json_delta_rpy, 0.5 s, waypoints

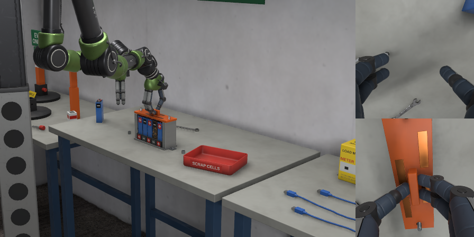R 442 201 143, 0 0 -100, -91 -42 0, 7, tips 0 -13 145, 12 11 146, -12 11 146. L 351 441 142, 1 0 -100, 21 98 0, 71, tips 0 45 146, 12 -44 147, -12 -44 147. Base. Camera -117 -1840 708, 30 92 -27, 95 -31 0

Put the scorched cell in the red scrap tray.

{"right": {"position": {"x": 0.5, "y": -3.1, "z": 29.4}, "rotation": {"roll": 0.0, "pitch": 0.0, "yaw": -0.5}, "grip": 0.00, "thumb": {"thumb_x": 0.0, "thumb_y": 14.5, "thumb_z": -7.1}, "index": {"index_x": 0.0, "index_y": -13.0, "index_z": -5.0}, "middle": {"middle_x": 0.0, "middle_y": -13.0, "middle_z": -5.0}}, "left": {"position": {"x": 3.7, "y": -10.7, "z": 11.0}, "rotation": {"roll": -0.1, "pitch": 0.1, "yaw": -2.1}, "thumb": {"thumb_x": 0.0, "thumb_y": -0.1, "thumb_z": -0.1}, "index": {"index_x": 0.0, "index_y": -0.7, "index_z": -0.1}, "middle": {"middle_x": 0.0, "middle_y": -0.4, "middle_z": 0.0}}, "base": {"forward": 0.1, "left": -0.1, "turn_left": 0.0}}
